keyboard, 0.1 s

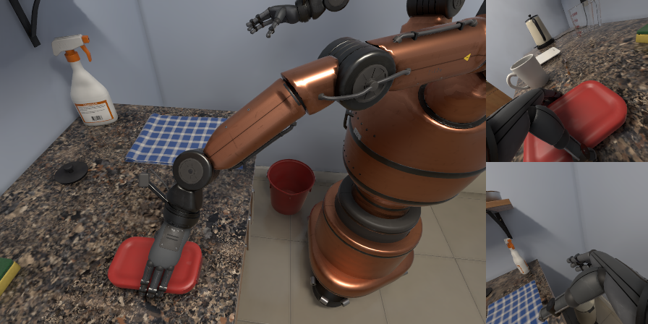R 44 263 811, -74 48 -46, -52 2 86, 81, tips 13 -10 103, 18 89 104, 3 90 105, -11 90 102. L -174 504 235, -37 93 8, 12 -4 99, 81, tips 13 14 101, 18 -94 101, 3 -93 103, -10 -95 99. Camera 521, -1 70 72, 100 1 0

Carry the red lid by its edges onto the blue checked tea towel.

L> d1 r4 w1 x1
